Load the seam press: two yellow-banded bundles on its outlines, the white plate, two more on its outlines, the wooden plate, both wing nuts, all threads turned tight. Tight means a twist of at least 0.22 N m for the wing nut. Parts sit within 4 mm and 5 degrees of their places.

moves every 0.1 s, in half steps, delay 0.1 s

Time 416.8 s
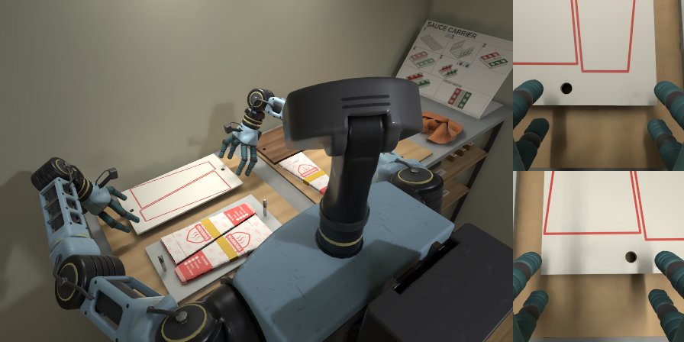C540 R476673466458586472443499582090t519447631i519553631m481553631r481447631e558631432 L401673414541587528557500418088t519553631i519448631m481448631r481552631e421635335

hold
hold
R503500497 L504498496
hold
L503498494
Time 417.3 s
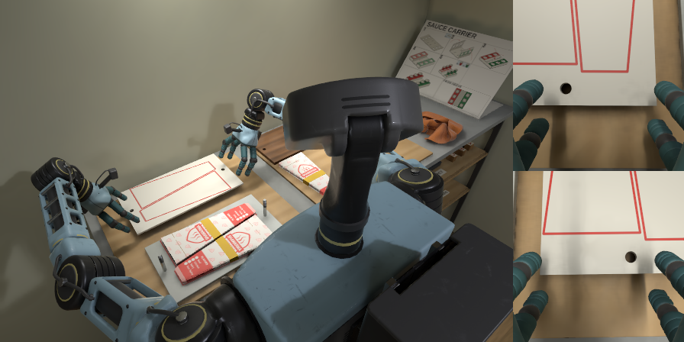C540 R476673466458586472443499582090t519447631i519553631m481553631r481447631e558631432 L401673414541587528557500418088t519553631i519448631m481448631r481552631e421635335

R502500496
hold
L503498497
hold
R500508497499500499500 L503506497
R497524497 L504524499
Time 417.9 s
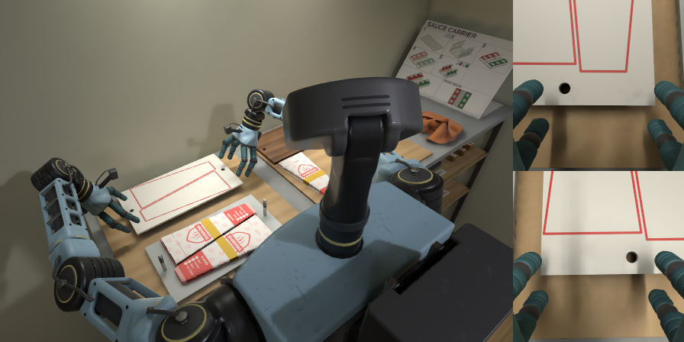C540 R476673466458586472443499582090t519447631i519553631m481553631r481447631e559631432 L402673414541587528557500418088t519553631i519448631m481448631r481552631e421635335

R492534494499498499500 L508534503
R486532491 L514536506501500501500
R483522488 L517524509
R485510487500500500500 L519512509
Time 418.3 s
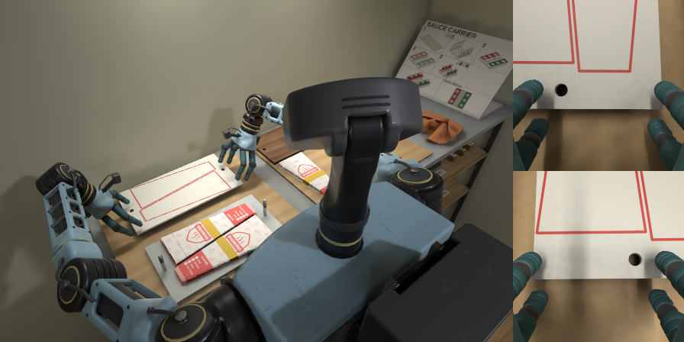C540 R475678465459587471443500582090t519447631i519553631m481553631r481447631e556633432 L402678415541587528557500418089t519553631i519448631m481448631r481552631e421637335

R489502488 L515502508
hold
R498488491 L508488500
R498470491 L510470499r500501500
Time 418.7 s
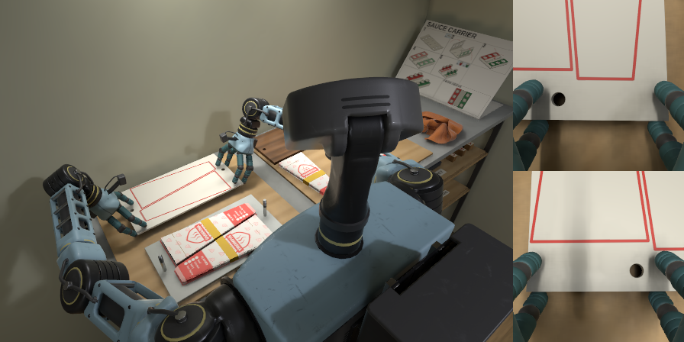C540 R473679464459587471443500582090t519447631i519553631m481553631r481446631e555633431 L404679416540587528557500418089t519553631i519448631m481447631r481553631e422638335

R507450478 L519450485501500499500
R523440454 L535440462m500499500e482522457
R541438427r500501501 L553440437e477540431
R555444409 L566446418
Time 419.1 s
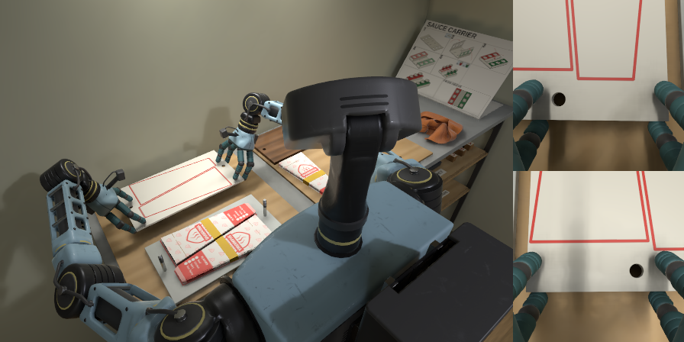C540 R474673462460587472443500582090t519447631i519553631m481553631r481446631e559632432 L406673414540587528557500418089t519553631i519448631m481447631r481553631e420639331

R562450399 L572450409e474530407
R564454395r500502501 L573454405e474514404
R565460394m500501499 L576462403m500498499
R567468392 L578470401
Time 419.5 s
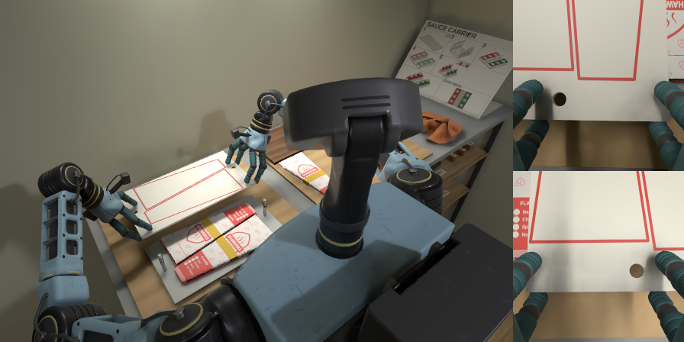C540 R485665447459587472443500582090t519447631i519553631m481553631r481446631e577632434 L416664399539587529557501418089t519553631i519448631m481448631r481554631e415645315

R568480391 L579480400
R568488391r500502500 L579490400
R565498394497500500500 L576498403
R559504402 L570504411
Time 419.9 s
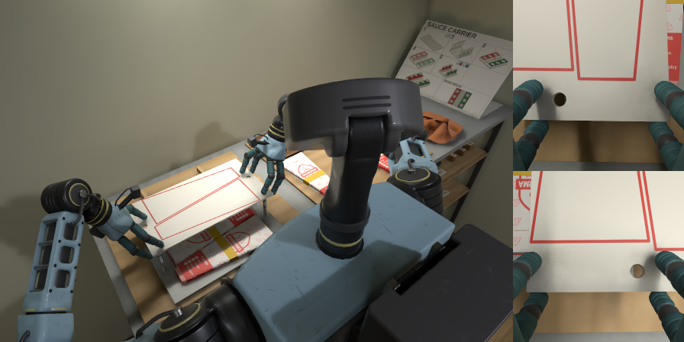C540 R497661429459587472443500582090t519447631i519553631m481553630r481447631e593631431 L428660382540587529557502418089t519553631i519448631m481448631r481553631e413645297

R546512420 L558512430m500498500
R529522446m500500501 L541522454
R514524468 L526524476
L516516491500502497500m500498500
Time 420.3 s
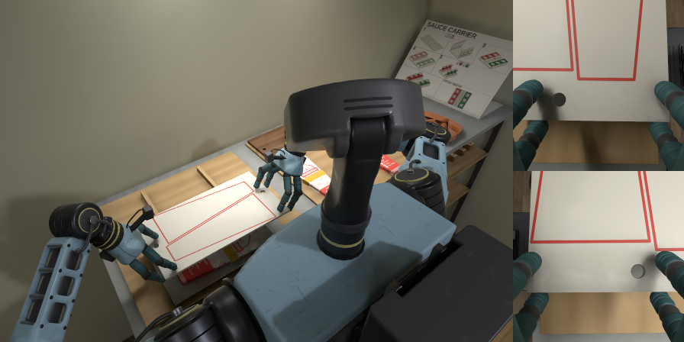C540 R506662416459587472443500582090t519447631i519553631m481554630r481447631e603630427 L437662368540587529557501418089t519553631i519448631m481447631r481553631e414642281

Rm500499501 Lm500498500r500500499
hold
hold
L507500502
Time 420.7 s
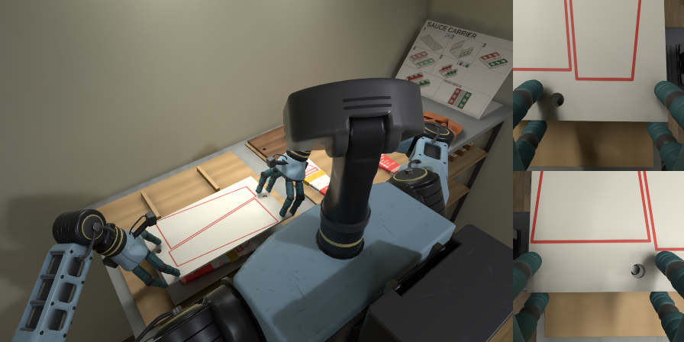C540 R507665415460587472444501583090t519447631i519553631m481554631r481447631e605630426 L438664367540587528557500418089t519553631i519448631m481446631r481552630e415642279

R496504493 L507504502r500502500
R496508493m500498500 L508510500
R495512491 L507512499m500500501
R495512491 L507512499r500503501
R496514493r500501501 L507512499
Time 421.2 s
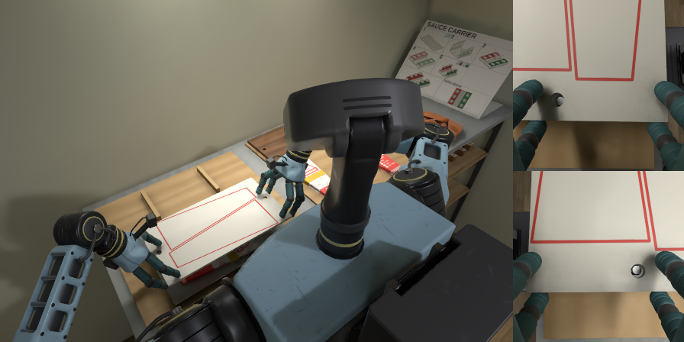C540 R507666415460587472444501583090t519447631i519553631m481554631r481447631e605630426 L438666367540587528557500418089t519553631i519448631m481446631r481552630e415642279

R496512493 L508510500501500499500m500501500
Rm500498501 Lr500503500
L507502502r500503500
hold
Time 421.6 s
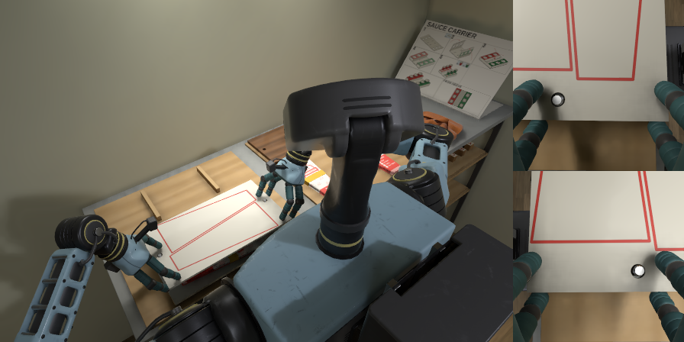C540 R507668414460587471443501582090t519447631i519553631m481554631r481447631e605631426 L438668367540587528557500418089t519553631i519448631m481447631r481553631e415642278

Rm500497500
hold
R496506493e499496501 L508508500r500502499
R496522493r500501500 L508522500
R496536493 L508538500
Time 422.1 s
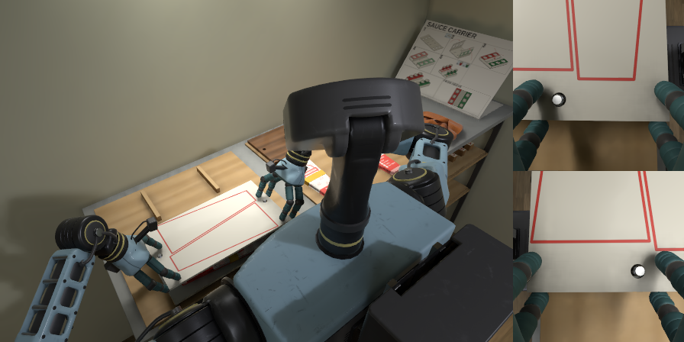C540 R507669414460587471443501582090t519447631i519553631m481553631r481447631e605631426 L438669367540587528557500418089t519553631i519448631m481447631r481553631e415642278

R497544494r500501500 L508546500
R497542494 L508544500
R497536494m500498501 L507534502
R496524493r500501500 L507522502
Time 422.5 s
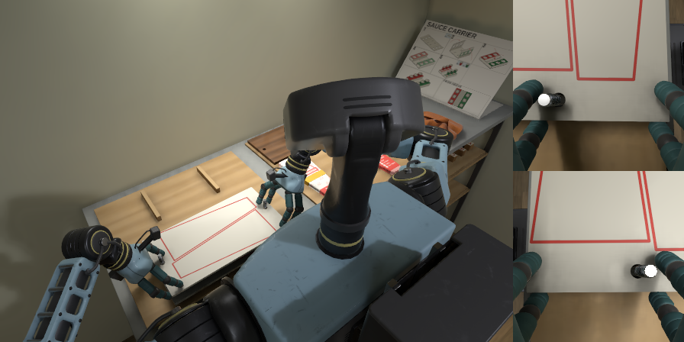C540 R507676414460587471443501582090t519447631i519553631m481553631r481447631e605632425 L438676366540587528557500418089t519553631i519448631m481447631r481553631e416643276

L507512502
hold
hold
hold
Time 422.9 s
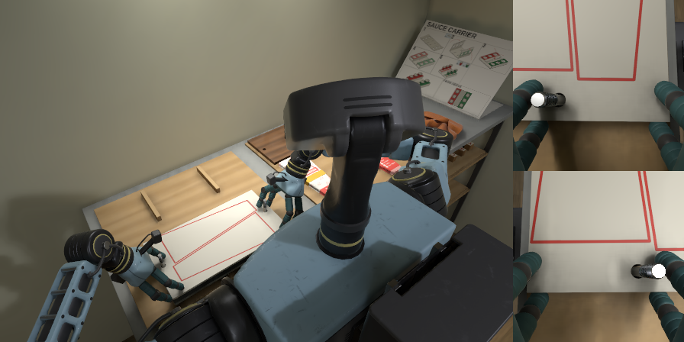C540 R507678414460587472443500582090t519447631i519553631m481553631r481447631e606633425 L438678367540587528557500418089t519553631i519448631m481447631r481553631e417644276

R506500500t500493500i500507500m500505501r500492500 L500500494
R514498506m500507501r500491500 L491498490
R517488509m500508501r500490500 L485488487r500501500
R518474511m500505500r500496500 L483472488
R514452509m500501499r500501500 L491450490r500499501
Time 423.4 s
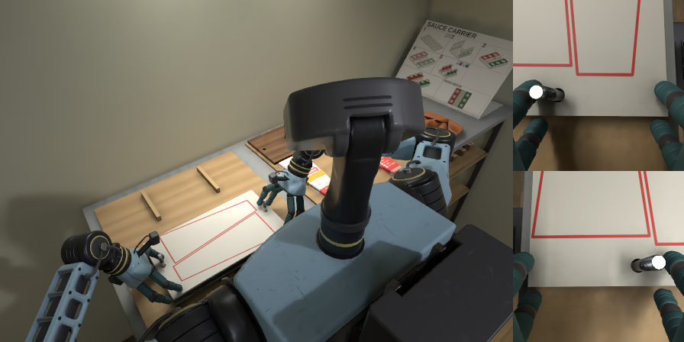C540 R509678415459587471443500582103t519440631i519559631m481559632r481439631e607632424 L437678365541587529557500418089t519553631i519448631m481447631r481555631e417642274

R517436512500506500500r500502500 L496428496
R540440537500520503500 L500418497r500499500
R567458566501538504500 L501422499r500499500
R591482593501552504500 L503446497
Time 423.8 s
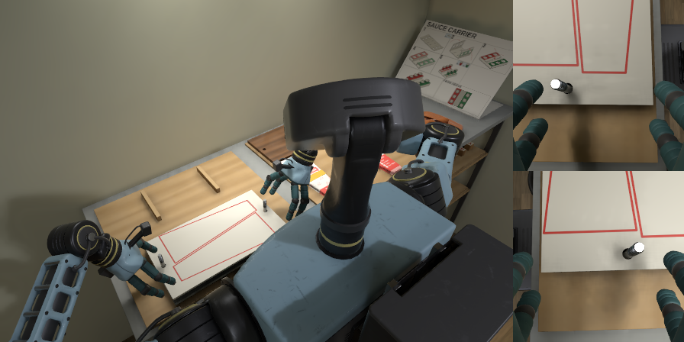C540 R512669418458587473447500585104t519439631i519560631m481560631r481440631e611628423 L435667365541587529557500418089t519553631i519448631m481447631r481554631e415639275

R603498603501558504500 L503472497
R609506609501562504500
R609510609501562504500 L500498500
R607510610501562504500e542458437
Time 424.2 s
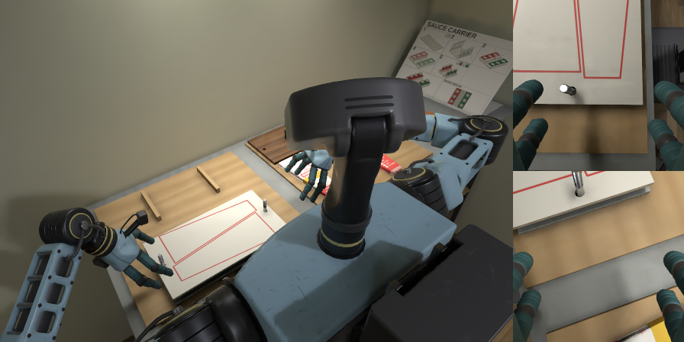C540 R528667436449585489477499597105t519439631i519560631m481560631r481440631e626616410 L436660364541587529557500418089t519553631i519448631m481447631r481553631e414638276

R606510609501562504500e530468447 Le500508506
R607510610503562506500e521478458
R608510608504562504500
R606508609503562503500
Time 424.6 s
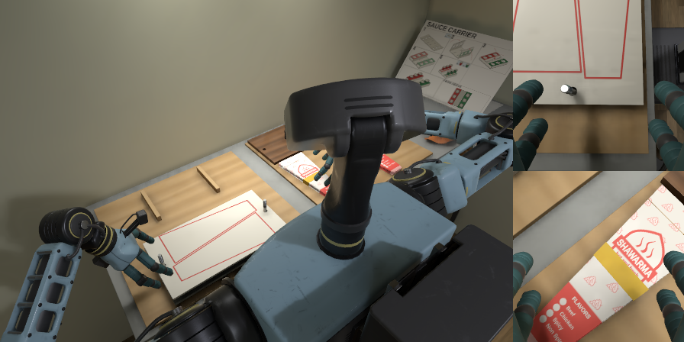C540 R547669456445583509515499599104t519439631i519560631m481560631r481440631e632609400 L436660365541587529557500418089t519553631i519448631m481447631r481553631e414639277

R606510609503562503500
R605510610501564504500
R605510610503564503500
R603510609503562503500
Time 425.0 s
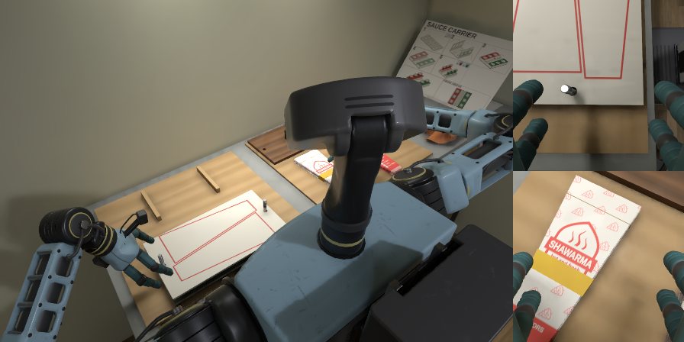C540 R566671476450582530550499587104t519440631i519560631m481560631r481440631e633608397 L436660365541587529557500418089t519553631i519448631m481447631r481553631e414639277

R598512603503560503500
R579520582503548503500
R554526559503536503500
R528522531
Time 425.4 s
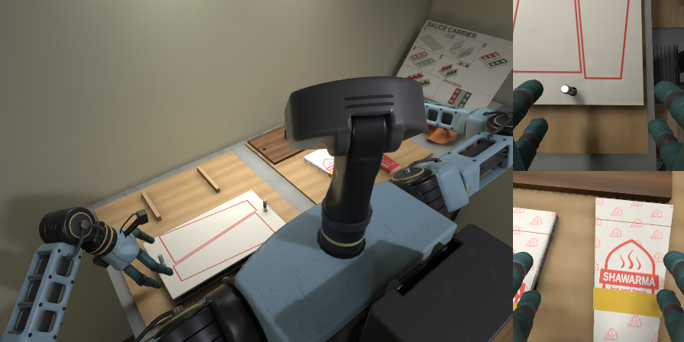C540 R583673495462580546577500564104t519440631i519560631m481560631r481440631e631609401 L436660365541587529557500418089t519553631i519448631m481447631r481553631e414639277

hold
hold
hold
hold
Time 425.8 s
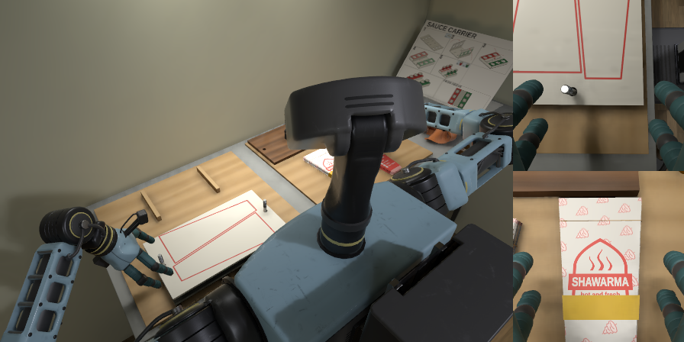C540 R587676499465580549582500558104t519440631i519560631m481560631r481440631e631611402 L436660365541587529557500418089t519553631i519448631m481447631r481553631e414639277

hold
hold
R496498498 L499500499
hold
hold
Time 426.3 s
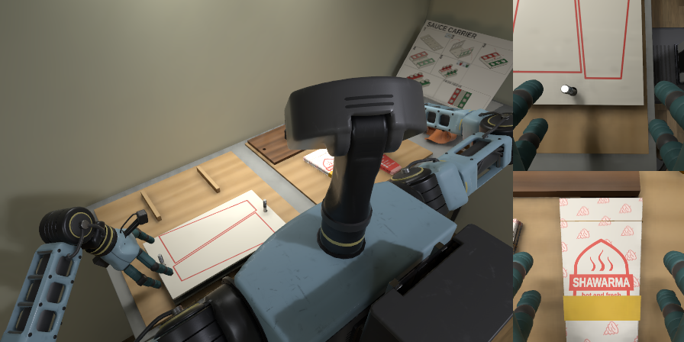C540 R586676499465580549582500558104t519440631i519560631m481560631r481440631e631611402 L436660365541587529557500418089t519553631i519448631m481447631r481553631e414639277

hold
hold
R504512499499502499500t500511500i500487500m500488500r500512500
R507524502
R507532502t500511500i500487500m500488500r500512500
